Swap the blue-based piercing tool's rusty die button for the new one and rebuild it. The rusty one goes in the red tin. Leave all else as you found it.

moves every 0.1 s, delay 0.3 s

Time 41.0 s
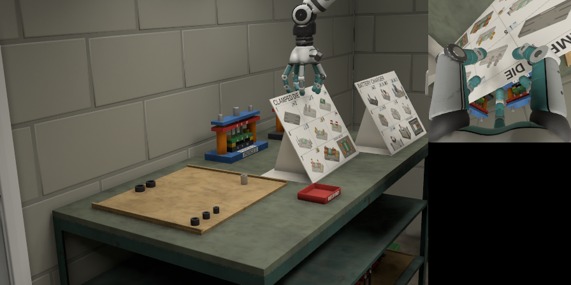C514 R571570712500600500418500558081t500452647i545485647m529539647r472539646l455485647e647449677

R522499485
R523499485
R523499485
R523499485
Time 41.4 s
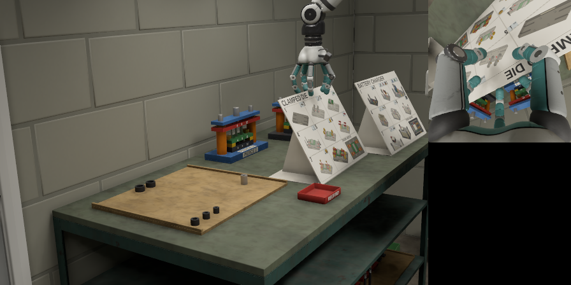C514 R578570707500600500418500558081t500452647i545485647m529539647r472539646l455485647e652445674

R523499485
R523499485
R523500485
R521500486r501499499
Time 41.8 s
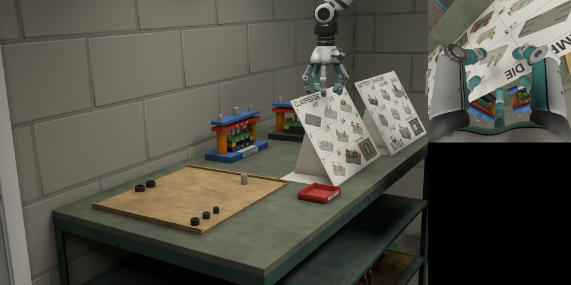C514 R588570700500600500418500558081t500452647i545485647m529539647r472539647l455485647e659441670

R517499489
R513499492
R508499496
Rr500499500
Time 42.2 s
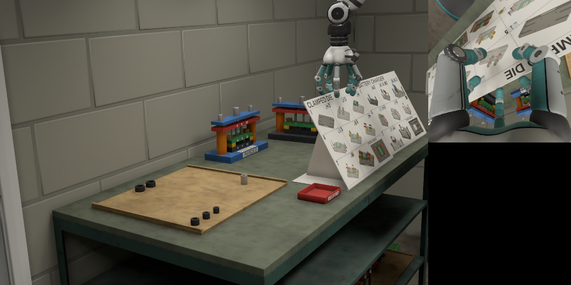C514 R597570694500600500418500558080t500452647i545485647m529539647r472539647l455485647e666437666

hold
hold
R502493501r499499500
R502485501
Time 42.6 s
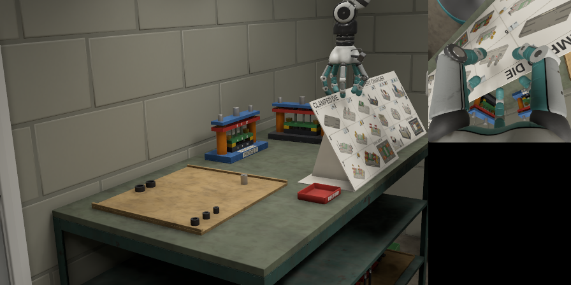C514 R600570692500600500418500558080t500452647i545485647m529539647r472539646l455485647e669437665

R502479501500498500500r499500500
R502476501500495500500
R504476505500491500500
R507478509500488500500
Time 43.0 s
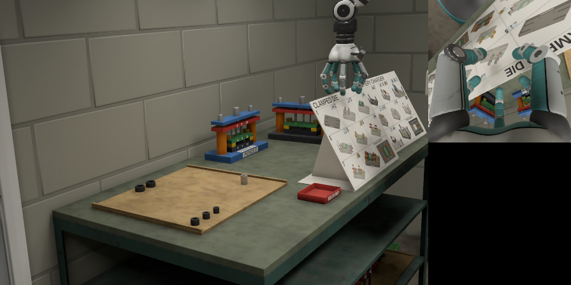C514 R600567692500600500418500558080t500452647i545485647m529539647r472538646l455485647e671436665

R511483514500485500500
R513487517500484500500
R514491519500484500500
R513494520500483500500
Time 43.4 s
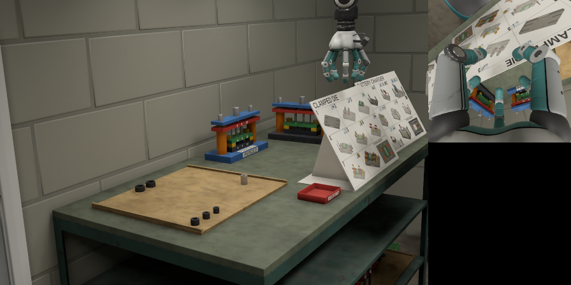C514 R601557694500600500412500547080t500452647i545485647m529539647r471538646l455485647e677434662

R514496520500484500500
R514496520500485500500
R513496518501487500500
R512496517501489500500
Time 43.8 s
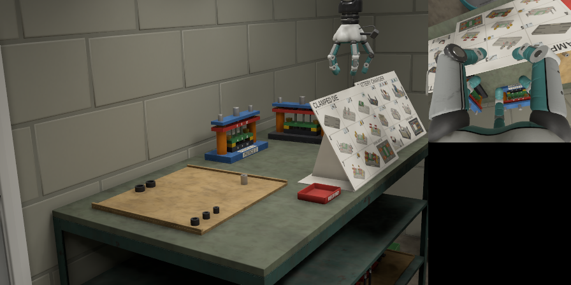C514 R606553702500600500403500524080t500452647i545485647m529539647r471538646l455485647e681433662

R511497514500492500500
R508497511500495500500
R505498506
hold
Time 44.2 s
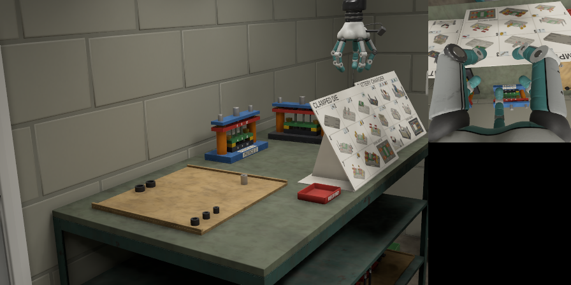C514 R612552710500600500400500504080t500452647i545485647m529539647r471538646l455485647e683433663

hold
hold
hold
hold
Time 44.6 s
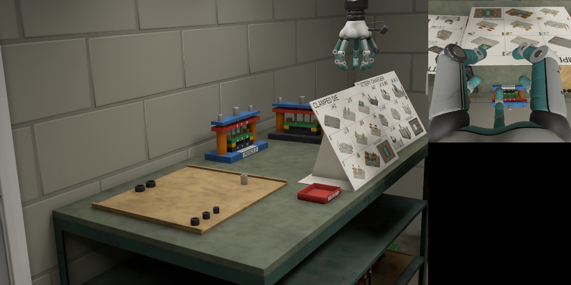C514 R614551713500600500400500499080t500452647i545485647m529539647r471538646l455485647e683433663

R501500500
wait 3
B498502500
B493509500
B485519500
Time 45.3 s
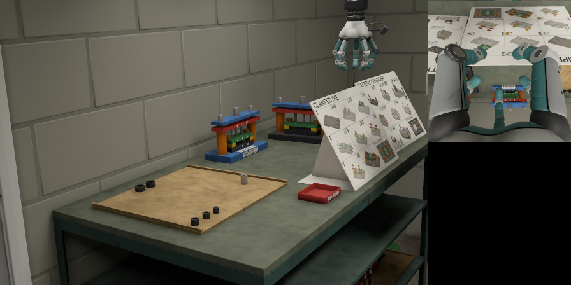C514 R613552712500600500400500499080t500452647i545485647m529539647r471538646l455485647e683433663

B479528500
B474533500
B473535500
B474533499
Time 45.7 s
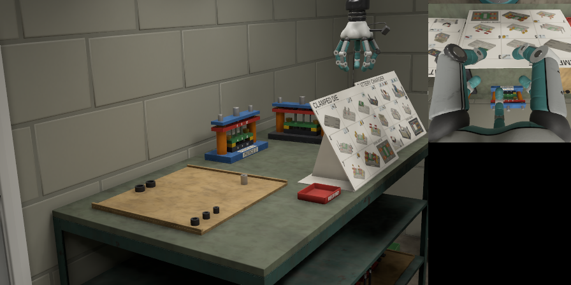C514 R614552707500600499400500499080t500452647i545485647m529539647r471538646l455485647e684433658

B478528499
B484520500
B492511500
B501506500
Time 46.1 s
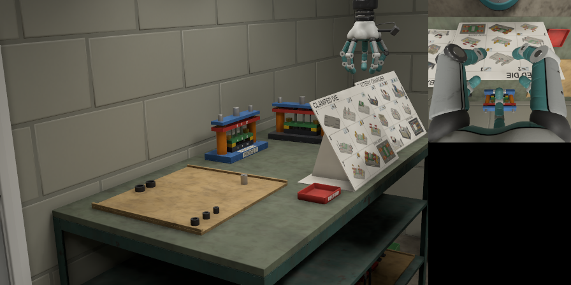C514 R615551686500600500400500500080t500452647i545485647m529539647r471538646l455485647e684433640

B510512500
B520524500
B527536500
B531541500
